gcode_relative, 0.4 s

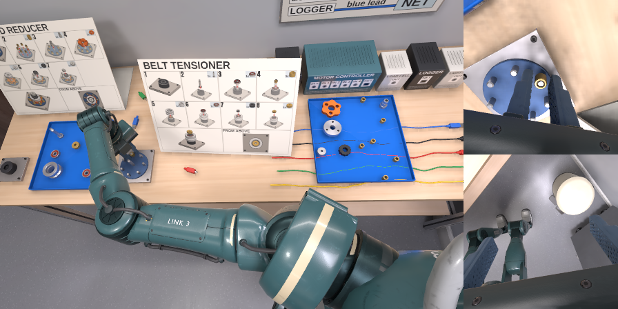R 388 -354 256, 0 0 -100, 0 -100 0, 110. L 64 771 32, 0 0 -100, 99 -16 0, 20. Base. Camera -13 255 790, 28 28 -92, 52 -85 -10

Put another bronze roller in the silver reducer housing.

T2 G91 G1 X0.4 Y-1.2 Z25.3
